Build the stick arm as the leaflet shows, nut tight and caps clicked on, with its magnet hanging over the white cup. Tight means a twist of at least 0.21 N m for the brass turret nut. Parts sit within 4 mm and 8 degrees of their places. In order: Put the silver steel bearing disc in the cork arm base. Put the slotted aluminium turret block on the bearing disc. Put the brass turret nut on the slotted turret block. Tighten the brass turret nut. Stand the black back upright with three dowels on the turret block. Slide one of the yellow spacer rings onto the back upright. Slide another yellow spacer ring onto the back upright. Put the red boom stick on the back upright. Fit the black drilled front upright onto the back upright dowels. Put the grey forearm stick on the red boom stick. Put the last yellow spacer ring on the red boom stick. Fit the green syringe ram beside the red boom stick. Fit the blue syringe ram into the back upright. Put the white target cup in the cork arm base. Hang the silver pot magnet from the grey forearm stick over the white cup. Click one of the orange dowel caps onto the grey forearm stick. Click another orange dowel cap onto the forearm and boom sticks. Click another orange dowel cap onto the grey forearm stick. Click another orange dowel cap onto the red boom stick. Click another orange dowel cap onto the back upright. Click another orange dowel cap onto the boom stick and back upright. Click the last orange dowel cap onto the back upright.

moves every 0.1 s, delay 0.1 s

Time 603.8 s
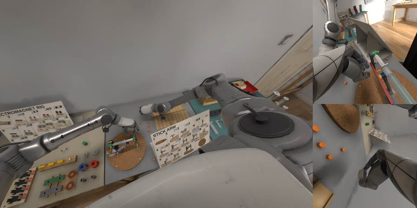C552 R471677378473565571406497467019t514526634i517574635m507548568r489547560e574589349 L456669318508595470404500473011t516463634i524436636m507436635r489435631e371601265 E476552

R512447500514500506500t499511497e524476501
R513447499514499507500t499511497e525478498
R513447499514499507500t499511497e524478497
R514447500515499507500t499510498e522479496
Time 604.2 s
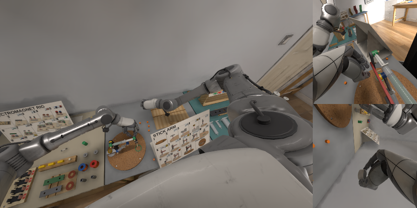C552 R477654379467548581406495465019t515526634i517574635m507548568r489547560e586578348 L456669318508595470404500473011t516463634i524436636m507436635r489435631e371601265 E476552

R514447499515499508500t499510498e523480494
R513448497515499508500t499511498e523481493
R512449494515499508500t499511498e519483493
R512449489515501508500t499511498e518486492
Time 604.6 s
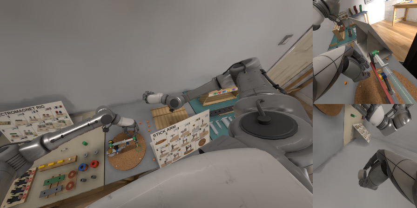C552 R482631379462526589407493463019t515526634i517574635m507548568r489547560e595569345 L456669318508595470404500473011t516463634i524436636m507436635r489435631e371601265 E476552

R511451481514503509500t499511498e517490492
R510455472512504510500t499511498
R507461463510506511500t499511498
R505469455508508511500t499511498
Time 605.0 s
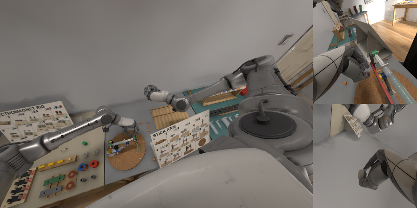C552 R486614370464508593407488466019t515526634i517574635m507548568r489547560e601567342 L456669318508595470404500473011t516463634i524436636m507436635r489435631e371601265 E476552

R502478448506509511500t499511498e492537496
R500487445503510510500t499511497e483549496
R497494443500510510500t499511497e475562492
R496500443499511509500t499511497e468571485
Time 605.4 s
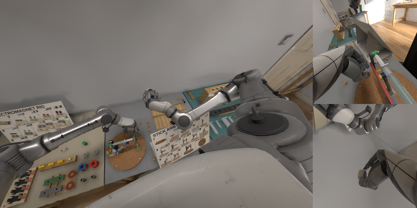C552 R488606349477499597406476477019t515526634i517574635m507548568r489547560e599580340 L456669318508595470404500473011t516463634i524436636m507436635r489435631e371601265 E476552

R496504442498511509500t499510498e462576477
R495508442496511509500t499510498e459576467
R494512444495511508500t498510498e458573458
R493515445495510507500t498511498e459565451
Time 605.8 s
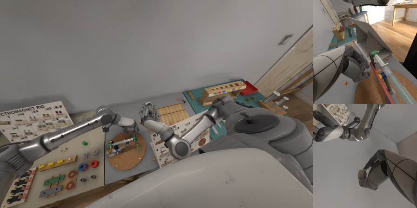C552 R486608326492502600407463493019t515526634i517574635m507548568r489547560e585611330 L456669318508595470404500473011t516463634i524436636m507436635r489435631e371601265 E476552

R492519447494510506500t498511498e464557444
R491523450492509505500t498511498e477549432
R491528454490508504500t498511498e486539430
R492533459489508502500t498511498e494530429
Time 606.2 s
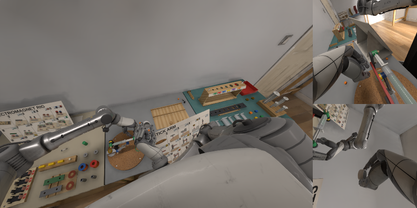C552 R483618305505513599411456510019t515526634i517574635m507548568r489547560e571636306 L456669318508595470404500473011t516463634i524436636m507436635r489435631e371601265 E476552

R491538466489506501500t498511498e496520440
R490543472487504499500t498511497e495513455
R489546479486503498500t498511497e494507469
R489549486485502497500t498511497e496504478
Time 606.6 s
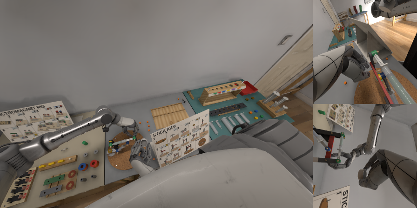C552 R479636291514530595412459525019t515526634i517574635m507548568r489547560e568646280 L456669318508595470404500473011t516463634i524436636m507436635r489435631e371601266 E476552

R490550492485500496500t498511498e499502485
R490550496484499495500t498510498e500502491
R490550499484498494500t498510498e500501495
R490550502485498494500t498511498e499500498
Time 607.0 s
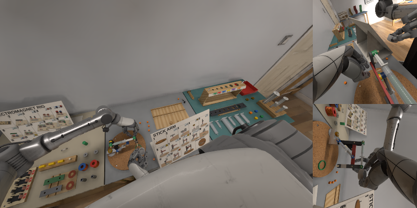C552 R475659288517548586410472534019t515526634i517573635m507548568r489547560e566648273 L456669318508595470404500473011t516463634i524436636m507436635r489435631e371601266 E476552

R490551504485498495500t498512497i501489497e497500500
R489551505484499495500t498512497e495501502
R488550507484499495500t498512497
R487549511485499495500t498512498i502489498
